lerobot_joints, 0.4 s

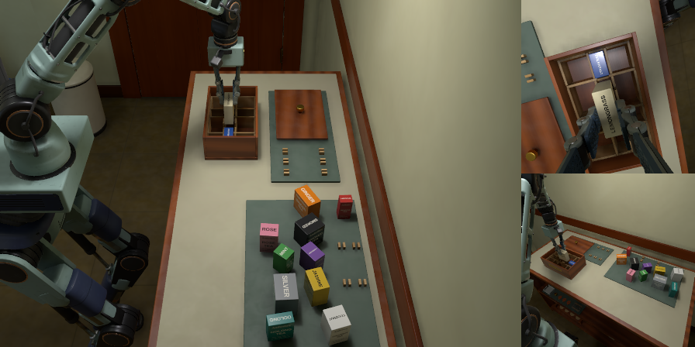R joints -20 41 26 91 -21 53 -36, 457 331 162, 0 0 -100, -100 1 0, 25. Torso joints 370. Base. Camera 528 -906 1077, 1 71 -71, 100 -1 1
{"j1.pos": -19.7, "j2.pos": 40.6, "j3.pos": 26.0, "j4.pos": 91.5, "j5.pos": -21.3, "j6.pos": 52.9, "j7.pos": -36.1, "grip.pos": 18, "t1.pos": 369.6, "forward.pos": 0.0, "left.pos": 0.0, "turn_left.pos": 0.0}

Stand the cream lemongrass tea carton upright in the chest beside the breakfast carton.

{"j1.pos": -20.2, "j2.pos": 41.6, "j3.pos": 25.5, "j4.pos": 91.6, "j5.pos": -21.9, "j6.pos": 51.9, "j7.pos": -35.6, "grip.pos": 10, "t1.pos": 369.7, "forward.pos": -0.2, "left.pos": 0.1, "turn_left.pos": 0.0}
